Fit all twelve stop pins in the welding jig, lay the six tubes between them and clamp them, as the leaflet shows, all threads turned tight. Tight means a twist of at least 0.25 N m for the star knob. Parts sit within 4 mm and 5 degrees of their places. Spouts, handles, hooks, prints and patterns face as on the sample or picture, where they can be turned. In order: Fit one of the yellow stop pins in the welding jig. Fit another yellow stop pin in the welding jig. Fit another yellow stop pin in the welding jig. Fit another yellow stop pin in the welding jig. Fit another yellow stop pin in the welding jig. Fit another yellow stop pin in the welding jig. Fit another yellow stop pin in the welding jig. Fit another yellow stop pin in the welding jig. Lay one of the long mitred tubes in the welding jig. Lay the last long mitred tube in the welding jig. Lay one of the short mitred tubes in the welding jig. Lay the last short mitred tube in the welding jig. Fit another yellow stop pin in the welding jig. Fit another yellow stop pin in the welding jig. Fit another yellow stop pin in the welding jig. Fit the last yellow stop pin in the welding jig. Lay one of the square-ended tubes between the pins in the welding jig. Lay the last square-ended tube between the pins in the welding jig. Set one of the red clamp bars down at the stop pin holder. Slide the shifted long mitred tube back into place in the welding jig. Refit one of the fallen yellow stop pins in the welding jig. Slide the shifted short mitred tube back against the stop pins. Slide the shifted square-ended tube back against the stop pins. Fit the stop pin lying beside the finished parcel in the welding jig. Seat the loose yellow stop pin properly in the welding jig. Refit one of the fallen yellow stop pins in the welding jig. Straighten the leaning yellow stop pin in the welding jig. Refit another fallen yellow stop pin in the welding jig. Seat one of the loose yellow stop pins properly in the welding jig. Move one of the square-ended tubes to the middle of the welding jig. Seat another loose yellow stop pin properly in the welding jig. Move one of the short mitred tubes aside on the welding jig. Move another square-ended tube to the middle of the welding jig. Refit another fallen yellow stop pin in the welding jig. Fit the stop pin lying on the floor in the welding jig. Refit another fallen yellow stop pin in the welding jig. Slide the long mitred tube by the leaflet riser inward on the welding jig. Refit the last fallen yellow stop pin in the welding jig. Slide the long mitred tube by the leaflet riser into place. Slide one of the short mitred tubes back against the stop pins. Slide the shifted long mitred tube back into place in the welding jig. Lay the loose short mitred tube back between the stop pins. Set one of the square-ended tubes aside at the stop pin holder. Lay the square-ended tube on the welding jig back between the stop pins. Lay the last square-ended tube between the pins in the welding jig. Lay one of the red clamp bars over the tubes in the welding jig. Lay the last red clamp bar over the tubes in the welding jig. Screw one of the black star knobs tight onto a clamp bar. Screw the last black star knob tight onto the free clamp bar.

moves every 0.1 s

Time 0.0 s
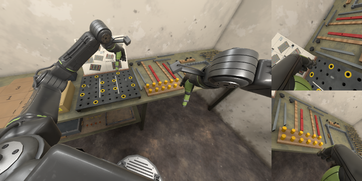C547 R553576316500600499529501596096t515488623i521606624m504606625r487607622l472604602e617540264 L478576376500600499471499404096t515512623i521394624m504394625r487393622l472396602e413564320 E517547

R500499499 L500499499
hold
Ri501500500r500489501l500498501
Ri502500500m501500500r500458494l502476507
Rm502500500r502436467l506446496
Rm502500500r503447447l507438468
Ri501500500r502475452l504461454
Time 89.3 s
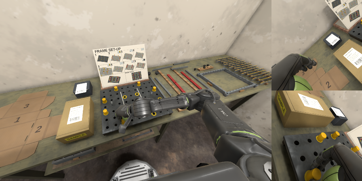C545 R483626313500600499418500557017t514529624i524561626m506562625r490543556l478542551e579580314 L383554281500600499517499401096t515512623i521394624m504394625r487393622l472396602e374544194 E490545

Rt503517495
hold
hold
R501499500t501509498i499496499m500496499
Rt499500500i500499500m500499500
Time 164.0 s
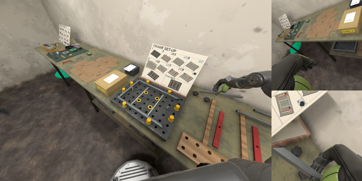C545 R632608352500600501513499599010t515535625i524559625m506560625r490542556l478541551e632557252 L382553281500600499517499401096t515512623i521394624m504394625r487393622l472396602e373544194 E490545

R450500484499481500500
R451500484500481501500
R451500484500481501500
R451499484499481501500
R451499484499482501500
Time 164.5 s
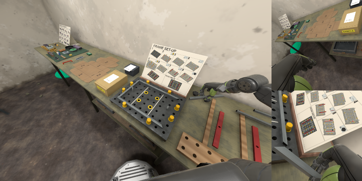C545 R609609344500600500482500598010t515535625i524559625m506560625r490543556l478541551e632558247 L382553281500600499517499401096t515512623i521394624m504394625r487393622l472396602e373544194 E490545

R451499485500482500500
R452499485500481500500e499502505
R452500484499481500500
R451499484500482501500
R452500484500482501500
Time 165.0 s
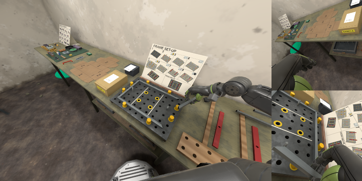C545 R580609335500600500447500585010t515535625i524559625m506560625r490543556l478541551e632558250 L382554281500600499517499401096t515512623i521394624m504394625r487393622l472396602e373544194 E490545

R452499485500481500500
R452500485500481500500
R456507486499484500500
R466518489499487500500
R479523493500492501500
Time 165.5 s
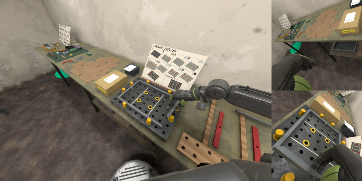C545 R557613327501600499423501564010t515535625i524559625m506560625r490543556l478541551e631554262 L382554281500600499517499401096t515512623i521394624m504394625r487393622l472396602e373544194 E490545

R491521497500496501500
R498514499 L501499500
R501506500
hold
hold
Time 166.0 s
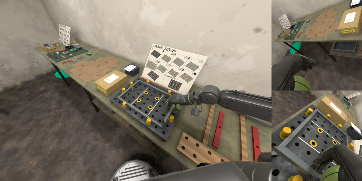C545 R555619326500600499421500562010t515535625i524559625m506560625r490543556l478541551e630554265 L382554281500600499517499401096t515512623i521394624m504394625r487393622l472396602e373544194 E490545

R500499500
hold
hold
R501500500
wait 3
R500500500503500499500
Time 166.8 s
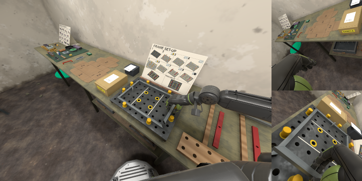C545 R555620326500600499421500562010t515535625i524559625m506560625r490543556l478541551e630554265 L382554281500600499517499401096t515512623i521394624m504394625r487393622l472396602e373544194 E490545

R500500500505501498500
R499502498507501497500
R499503498509500496500
R500506498507500497500
R501508498504500499500
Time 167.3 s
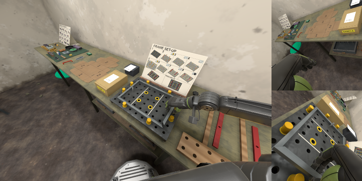C545 R555622326505599512422497562010t515535625i524559625m506560625r490543556l478541551e630555263 L382554281500600499517499401096t515512623i521394624m504394625r487393622l472396602e373544194 E490545

R502509498
R502509498
R501509500
R500509500
R500508500
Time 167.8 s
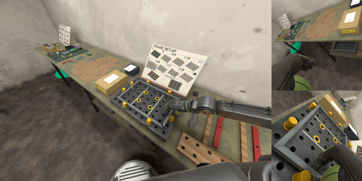C545 R555627326505599512421496562010t515535625i524559625m506560625r490543556l478541551e630555264 L382554281500600499517499401096t515512623i521394624m504394625r487393622l472396602e373544194 E490545

R500507500
R500504500
R500501500
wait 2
Rt501509497i499495498m500496498
Rt501500500i500499500m500499500
Rt500498500i500502500m500502500
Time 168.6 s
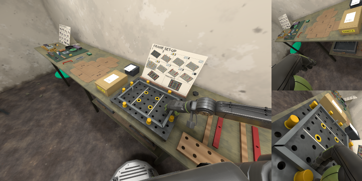C545 R555629326505599512421496562012t515533625i524560626m506560626r490543556l478541551e630555264 L382554281500600499517499401096t515512623i521394624m504394625r487393622l472396602e373544194 E490545

Rt500496500i500504500m500504500
Rt500489500i500511500m500511500r500499502l500499501
Rt500486500i500512500m500512500r500497503l501498505
Rt500486499i500508500m500508500r500498506l500499504
Rt500490499r500499504l500499503
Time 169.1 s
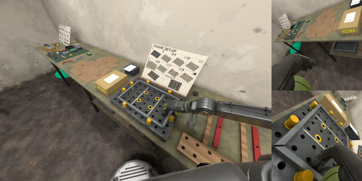C545 R555629326505599512421496562036t515521624i524572625m506572626r490541559l478540554e630555264 L382554281500600499517499401096t515512623i521394624m504394625r487393622l472396602e373544194 E490545

Rt500494499r500500503l500499504
Rt500502500m500499500r500500502l501499504
R501496500t500505501r500500502l501500504
R500488500r500500502
R501476501r500500502
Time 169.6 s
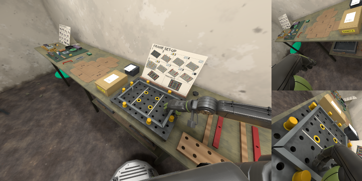C545 R555626325505599512421496562036t515521625i524572625m506572626r490541564l479539559e630555263 L382554281500600499517499401096t515512623i521394624m504394625r487393622l472396602e373544194 E490545

R502464503500501500500r500500502
R507460509499504500500r500500502
R515463519498508501500
R524474530497513502500
R530486538496516502500
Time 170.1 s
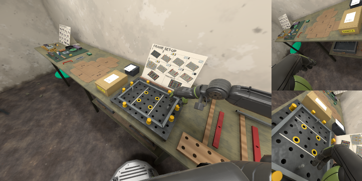C545 R561609333505599510429497570035t515521625i524572625m506572626r490540566l479539560e631554260 L382554281500600499517499401096t515512623i521394624m504394625r487393622l472396602e373544194 E490545

R533495542496518502500
R534499544496519503500
R533500542496518503500
R533500541497517503500e494493519 Le501500500
R527502533498514502500
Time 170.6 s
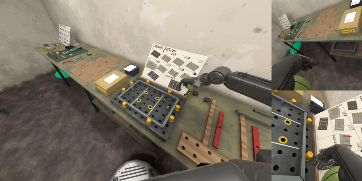C545 R580608357500600500458500591035t515521625i524572625m506572626r490540566l479539560e629552269 L382554281500600499517499401096t515512623i521394624m504394625r487393622l472396602e373543193 E490545

R517505521499510501500
R508507510500505500500
R503503503
hold
hold
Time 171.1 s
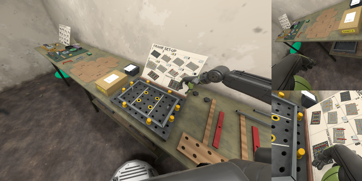C545 R584610361500600500464500593035t515521625i524572625m506572626r490540566l479539560e628551272 L382554281500600499517499401096t515512623i521394624m504394625r487393622l472396602e373543194 E490545

hold
hold
hold
B500502495
B501505486
B502509475
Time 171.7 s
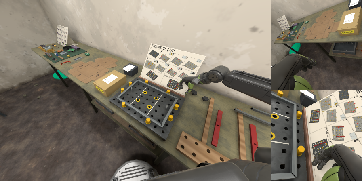C545 R583611361500600500464500593035t515521625i524572625m506572626r490540566l479539560e627551273 L382553281500600499517499401096t515512623i521394624m504394625r487393622l472396602e373543192 E490545

B503513466
B504517456
B505520448
B506523440
B506525434
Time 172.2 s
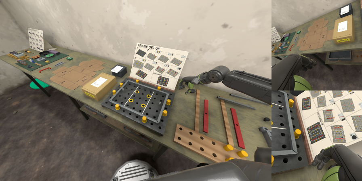C545 R584610361500600500464500593035t515521625i524572625m506572626r490540566l479539560e627551275 L382553281500600499517499401096t515512623i521394624m504394625r487393622l472396602e375543190 E490545

B507527428
B508528424
B508529421
B508530418
B508531418
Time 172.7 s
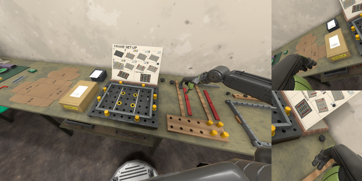C545 R584610361500600500464500593035t515521625i524572625m506572626r490540566l479539560e627551272 L382554281500600499517499401096t515512623i521394624m504394625r487393622l472396602e373543194 E490545

B508530420
B508529422
B508528424
B507527429
B507525434
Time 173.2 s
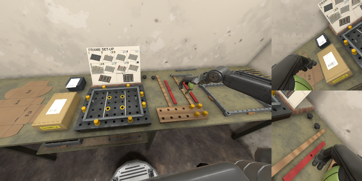C545 R584610361500600500464500593035t515521625i524572625m506572626r490540566l479539560e628551272 L382554281500600499517499401096t515512623i521394624m504394625r487393622l472396602e373543194 E490545

B506522442
B505519449
B503515459
B502512468
B502508477
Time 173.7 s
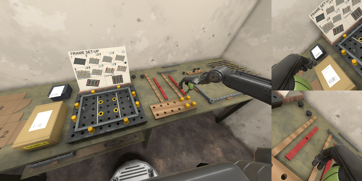C545 R584610361500600500464500593035t515521625i524572625m506572626r490540566l479539560e628551273 L382554281500600499517499401096t515512623i521394624m504394625r487393622l472396602e374543192 E490545

B501504487
hold
hold
hold
hold
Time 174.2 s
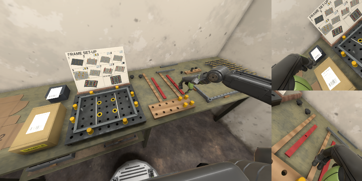C545 R584611361500600500464500593035t515521625i524572625m506572626r490540566l479539560e627551272 L382554281500600499517499401096t515512623i521394624m504394625r487393622l472396602e373543194 E490545

hold
R500505500
R501512499
R503522499500501500500
R504528499
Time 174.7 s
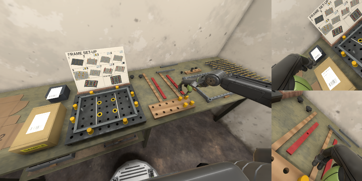C545 R584617361500600500465500594035t515521625i524572625m506572626r490540566l479539560e627552272 L382554281500600499517499401096t515512623i521394624m504394625r487393622l472396602e373543194 E490545

R503524499500501500500
R502515499
R501507499
R500502499
hold
hold
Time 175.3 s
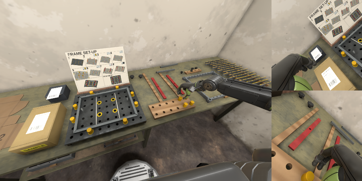C545 R585623360500600500465500594035t515521625i524572625m506572626r490540566l479539560e627553273 L382554281500600499517499401096t515512623i521394624m504394625r487393622l472396602e373543194 E490545

R500507501
R501514501
R501518501499500501500
R500516500
R500510500
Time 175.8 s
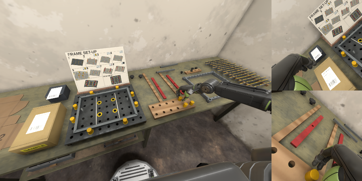C545 R585629360499600499465501594035t515521625i524572625m506572626r490540566l479539560e626554276 L382554281500600499517499401096t515512623i521394624m504394625r487393622l472396602e373543193 E490545

hold
hold
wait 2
Rt500507500i500494500m500494500
Rt500513500i500488500m500488500
Rt500507500i500493500m500494500
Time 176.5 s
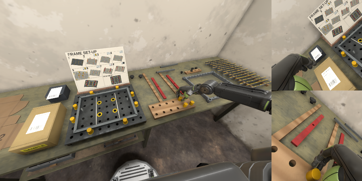C545 R585631361499600499465501594025t515527625i524567626m506566626r490540566l479539560e626554276 L382554281500600499517499401096t515512623i521394624m504394625r487393622l472396602e373543193 E490545

Rt500506498i499497499m500497498r500500499l500500499
Rt501510496i499498498m500497497r500500497l500500497
Rt501516495i499494498m500493497
R500498499r500500497
R500491499i499492498m500492498r500500497l501501498
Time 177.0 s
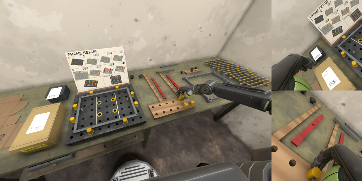C545 R585631360499600499465501594018t515531624i524564625m506564625r491540563l479539557e626554276 L382554281500600499517499401096t515512623i521394624m504394625r487393622l472396602e373543193 E490545

R500482500t501514496m499491497l501501498
R499471500i498491498r499500497l501501498
R499462500r499500497l500500498
R495458499
R489459499500499500500m500493497r500501497l500500498
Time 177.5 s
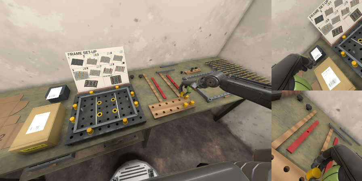C545 R584616360499600499465501594017t515531624i523564625m505563625r490540559l479540554e627552272 L382554281500600499517499401096t515512623i521394624m504394625r487393622l472396602e373543193 E490545

R476464498500497500500
R464472498500495500500e494490512
R454483497500494500500i499492497r500501499l500501499e491488519
R449492497500494500500
R446498496500494500500
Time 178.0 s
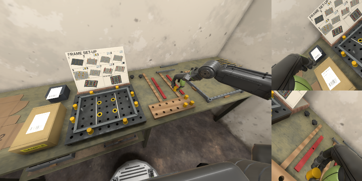C545 R565604359500600499458501591017t515531624i523563625m505563625r490542557l478541552e624548279 L382554281500600499517499401096t515512623i521394624m504394625r487393622l472396602e373543194 E490545

R445499496500493500500t500515495r500501499l500501499
R447500496500493500500
R446499496500493500500e477491531
R446499496500493500500e474490531
R446499496500493501500e470491531
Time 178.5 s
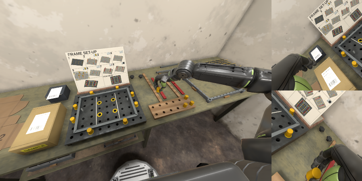C545 R536604358500600499446501584017t515531624i523563625m505563625r490543556l478542551e612544296 L382554281500600499517499401096t515512623i521394624m504394625r487393622l472396602e373543193 E490545

R446499496500493501500e467492530
R446498496501493500500
R447498496501494500500
R448498495500494501500
R447498495500493501500
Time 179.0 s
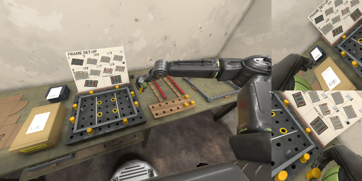C545 R507604356500600499436501577017t514531624i523563625m505563625r490543556l478542551e594541311 L382554281500600499517499401096t515512623i521394624m504394625r487393622l472396602e374543193 E490545

R447498496500493500500e456497521
R448499496500493500500e455496518
R447499495501493501500e454498515
R448498495501494501500e454501512
R448498495500494501500e453502509
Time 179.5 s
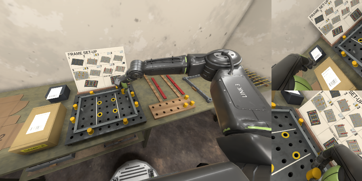C545 R481604354500600499428501569017t514531624i523563625m505563625r490543556l478542551e570540320 L383554281500600499517499401096t515512623i521394624m504394625r487393622l472396602e374543193 E490545

R448498496500493501500
R448498496501493500500
R447498496501493500500
R448500495500493501500
R452505496500494501500e452511494
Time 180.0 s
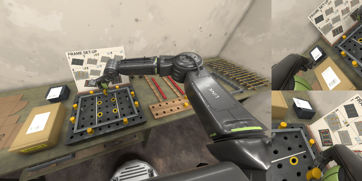C545 R449604352500600498419501558017t514531624i523563625m505563625r490543556l478542551e544544322 L383554281500600499517499401096t515512623i521394624m504394625r487393622l472396602e374543193 E490545

R457511496501495501500e456517492
R470521497501496500500e467530494
R484529498e480538495
R495528500501499501500e491534496 Le501499499
R500521500e498527497
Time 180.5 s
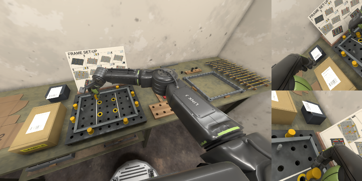C545 R435616351501600499415501553017t514531624i523563625m505563625r490543556l478542551e529559319 L383554281500600499517499401096t515512623i521394624m504394625r487393622l472396602e374544194 E490545

R502508500
hold
R501498499
hold
hold
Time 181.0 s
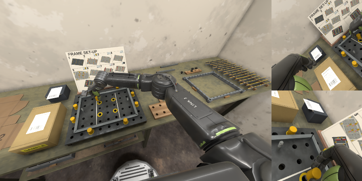C545 R435619351500600499415500553017t514531624i523563625m505563625r490543556l478542551e529562319 L383554281500600499517499401096t515512623i521394624m504394625r487393622l472396602e374544193 E490545

hold
R502497499
R503497498
hold
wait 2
R501502499
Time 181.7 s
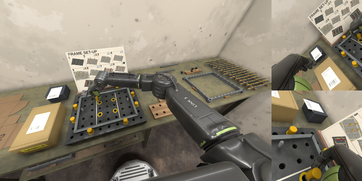C545 R435619351500600499415500553017t514531624i523563625m505563625r490543556l478542551e530562319 L383554281500600499517499401096t515512623i521394624m504394625r487393622l472396602e374544193 E490545

R501505499
R501507499
R501506499
R501507499
R501509499
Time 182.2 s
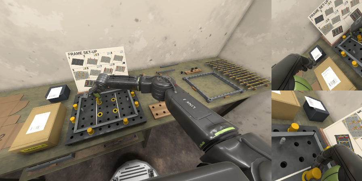C545 R435623351500600499415500553017t514531624i523563625m505563625r490543556l478542551e530565318 L383554281500600499517499401096t515512623i521394624m504394625r487393622l472396602e374544193 E490545

R501509499
R502508499
R502504499
hold
R501498499
hold
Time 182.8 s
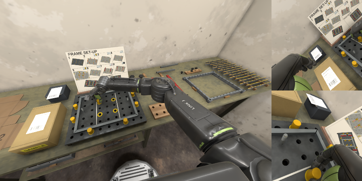C545 R435627351500600499415500553017t514531624i523563625m505563625r490543556l478542551e529567318 L383554281500600499517499401096t515512623i521394624m504394625r487393622l472396602e374544193 E490545

R501499499t501511497i499494498m500495498
Rt500504499i500498499m500498499
Rt500499500i500501500m500501500
Rt500497500i500503500m500503500
Rt500495500i500505500m500505500
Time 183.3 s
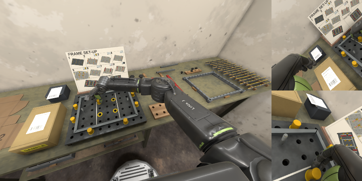C545 R435627351500600499415500553022t514528624i524565625m505565625r490543556l478542551e529567318 L383554281500600499517499401096t515512623i521394624m504394625r487393622l472396602e374544193 E490545

Rt501492500i500508500m500508500r500500503l501498502
Rt501494500i500506500r500499503l500499503
Rm501503500r500498507l500499504
R501497499r500499505l500499503
R501490499l501497504
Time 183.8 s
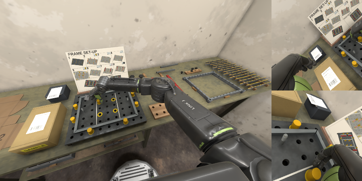C545 R435627351500600499415500553035t515522624i524572625m506572625r490541562l478540555e529567318 L383554281500600499517499401096t515512623i521394624m504394625r487393622l472396602e374544193 E490545

R502481499r500500502l501498503
R506469499r500500502l501499504
R513462499l500500502
R529470499r500500502
R546484498l500501501
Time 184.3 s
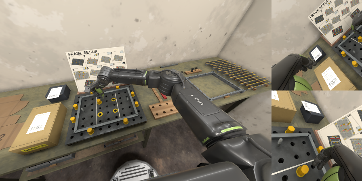C545 R444612351500600500415500553035t515522624i524572625m506571625r490541565l478538559e537560321 L383554281501600499517499401096t515512623i521394624m504394625r487393622l472396602e374544194 E490545

R555494498499501500500r500499501
R557498498
R557500498e552497500
R557500497
R557499497500501500500
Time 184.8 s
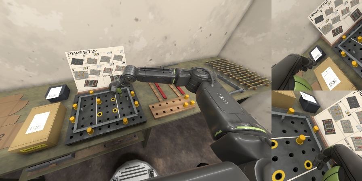C545 R473611349499600499416500554035t515522624i524572625m506571625r490540566l479539560e566558322 L383553281501600499517499401096t515512623i521394624m504394625r487393622l472396602e374544194 E490545

R557499497
R557500498
R557500498e547496481
R557499498
R556499498
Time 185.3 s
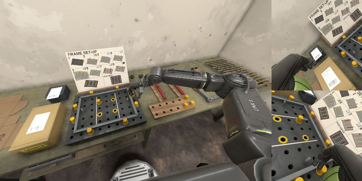C545 R503611349499600500416499555035t515522624i524572625m506571625r490540566l479539560e593558312 L383554281500600499517499401096t515512623i521394624m504394625r487393622l472396602e373544193 E490545

R556500497499501499500
R557499497
R557499497
R557499498
R556499498
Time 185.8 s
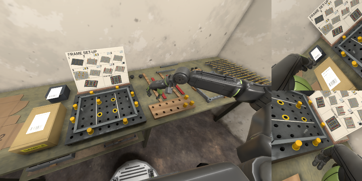C545 R533611348500600499417500556035t515522624i524572625m506571625r490540566l479539560e614558295 L382554281500600499517499401096t515512623i521394624m504394625r487393622l472396602e373544193 E490545

R556500498500501500500
R556500498
R556499499
R556499498
R556499498
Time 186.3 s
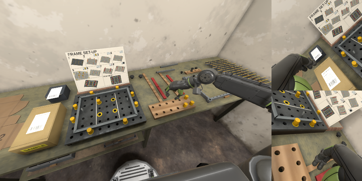C545 R559611347500600500417500556035t515522624i524572625m506571625r490540566l479539560e626556276 L382554281500600499517499401096t515512623i521394624m504394625r487393622l472396602e373544194 E490545

R556500498
R553502499500501499500
R547508499
R539516499
R527523499
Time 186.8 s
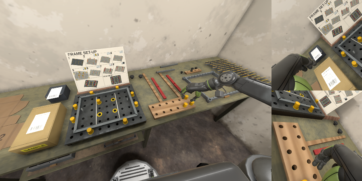C545 R587616346500600500418500557035t515522624i524572625m506571625r490540566l479539560e630555265 L382554281500600499517499401096t515512623i521394624m504394625r487393622l472396602e373544194 E490545

R514526500
R505527500
R501525500500500500500
R500521500
R500517500
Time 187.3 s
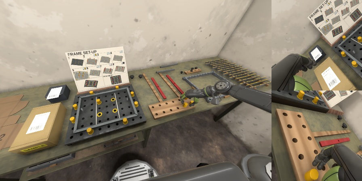C545 R590629346500600500418500557035t515522624i524572625m506571625r490540566l479539560e629556266 L382554281500600499517499401096t515512623i521394624m504394625r487393622l472396602e373544194 E490545

R500509500
hold
R499499500
hold
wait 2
R499499500
